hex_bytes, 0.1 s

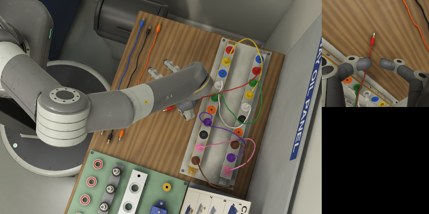R 54 1322 331, -13 99 6, -48 -12 87, 14, tips 0 -20 158, 30 125 157, 0 18 160, -30 125 157. Base. Camera 1408, 0 97 23, 100 0 0

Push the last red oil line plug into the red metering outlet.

8087FE80A800800800E78800800800800800800800800800800800800800800800
